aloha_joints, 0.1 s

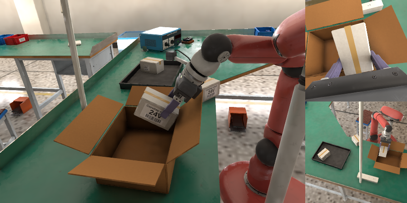R joints -73 -9 7 88 -20 70 35, 198 410 138, 42 44 -80, 73 -69 1, 79. Torso joints 188. Camera -290 742 475, 76 -44 -47, -53 -84 -7
[-1.282, -0.153, 0.121, 1.532, -0.353, 1.222, 0.618, 0.72, 0.188]

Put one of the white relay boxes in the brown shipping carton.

[-1.291, -0.103, 0.117, 1.455, -0.320, 1.250, 0.519, 0.56, 0.188]
